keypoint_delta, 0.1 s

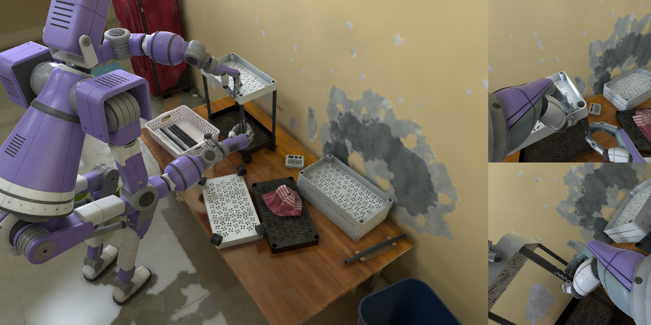R -33 953 1198, 15 4 99, 99 -2 -14, 17, tips 15 32 123, 21 64 126, 4 64 125, -12 63 122. L -56 818 1228, 22 94 -27, -86 5 -50, 0, tips 15 -38 124, 21 -49 125, 4 -49 124, -12 -48 121. Base. Camera 1164, -2 69 72, 100 3 0

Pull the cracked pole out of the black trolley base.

R502500502504500499495500500t500501500i500499500m500499500r500500500 L500499500500501500500501500t503470485i498522488m500504498r500502499
